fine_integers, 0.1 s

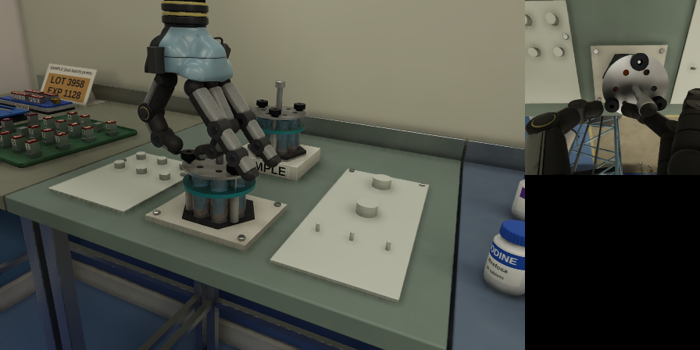R 399 -246 101, -1 0 -100, -30 -96 0, 26, tips 0 -26 158, 30 122 160, 0 23 160, -30 122 160. Camera -119 -462 295, 91 18 -37, 21 -98 4
39905,-24594,10140,-31055,4711,93,2622,0,-2614,15790,3034,12160,15979,0,2338,16030,-3034,12151,15991

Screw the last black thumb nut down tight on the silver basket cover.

39891,-24736,9428,-31248,3215,95,2628,0,-2620,15801,3034,12548,15602,0,2349,16022,-3034,12547,15681
